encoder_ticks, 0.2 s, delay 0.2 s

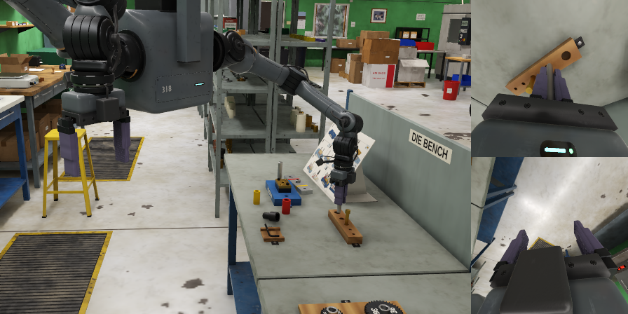R joints 2 127 -6 115 -70 32 118, 353 -498 480, 0 0 -100, 0 -100 0, 94. L joints 21 70 -45 85 -65 -17 90, 368 518 94, 1 0 -100, 5 100 0, 14. Torso joints 627. Base. Camera 1008 -969 730, -58 76 -29, 79 61 3
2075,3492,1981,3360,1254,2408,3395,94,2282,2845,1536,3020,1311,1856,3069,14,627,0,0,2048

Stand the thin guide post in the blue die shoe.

2074,3492,1981,3360,1254,2408,3396,94,2107,3027,1510,3185,1496,1928,3071,0,627,0,0,2048
